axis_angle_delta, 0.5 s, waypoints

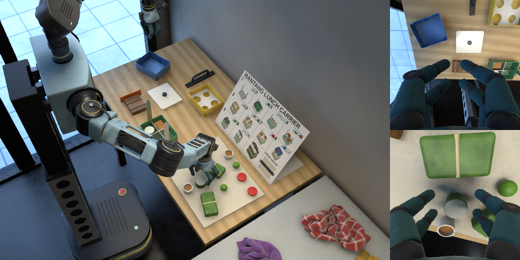R 440 -313 855, -1 0 -100, 49 -87 -1, 61, tips 19 -39 131, 19 39 131, -19 39 131, -19 -39 131. L 464 304 1146, 0 0 -100, 17 -99 0, 15, tips 19 15 131, 19 -15 131, -19 -15 131, -19 15 131. Base. Camera 28 -1145 2312, 26 57 -78, 91 -41 0

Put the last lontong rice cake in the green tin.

right position: 0.0 -0.1 -1.5; rotation: 0.12 -0.99 -0.09 0.1; gripper: 6.2; thumb: 0.0 0.0 0.0; index: 0.0 0.0 0.0; middle: 0.0 0.0 0.0
left position: 0.0 0.0 0.0; gripper: 1.5; thumb: 0.0 0.1 0.0; index: 0.0 0.0 0.0; middle: 0.0 0.0 0.0; ring: 0.0 0.0 0.0
base: 0.0 0.0 0.0
